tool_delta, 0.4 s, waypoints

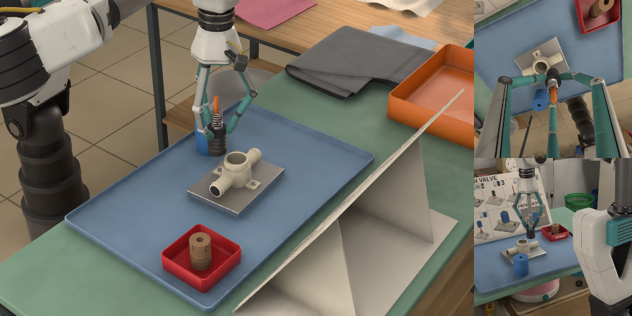R -42 699 1039, -2 100 -1, -100 -2 0, 29, tips 0 -21 198, 19 11 199, -17 10 199. Camera 843, 0 59 80, 100 1 0

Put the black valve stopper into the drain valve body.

R493464513500500500485t500512497i482490493m518491494
